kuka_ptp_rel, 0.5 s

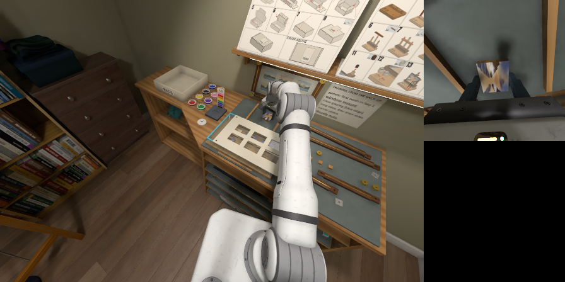R joints -6 65 52 -9 53 43, 820 49 847, 17 -11 -98, 54 84 0, 57. Torso joints 501. Base. Camera -4 173 1526, 59 19 -78, 30 -95 0

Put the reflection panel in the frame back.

PTP_REL {A1 1.63, A2 -5.58, A3 6.45, A4 -0.16, A5 -0.81, A6 0.54}
GRIP(49.0)
